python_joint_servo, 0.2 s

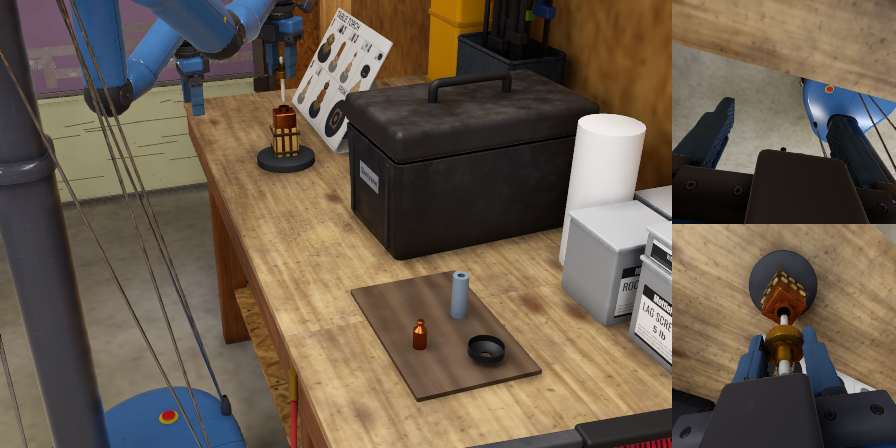R joints -51 47 61 0 -108 -166, 461 256 228, 0 0 -100, -60 80 0, 37. L joints 46 -9 124 0 -114 -46, 281 422 122, 1 1 -100, 0 -100 -1, 94. Torso joints 803. Base. Camera -49 -1381 728, 32 82 -47, 93 -37 -1
right.servo_j([-0.891, 0.827, 1.060, 0.000, -1.884, -2.897])
right.gripper.move(0.037)
left.servo_j([0.801, -0.154, 2.167, 0.000, -1.994, -0.802])
left.gripper.move(0.094)
torso.move(0.803)
base.move(0.000, 0.000, 0.000)

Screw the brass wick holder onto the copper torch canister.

right.servo_j([-0.891, 0.821, 1.039, 0.000, -1.857, -2.897])
right.gripper.move(0.000)
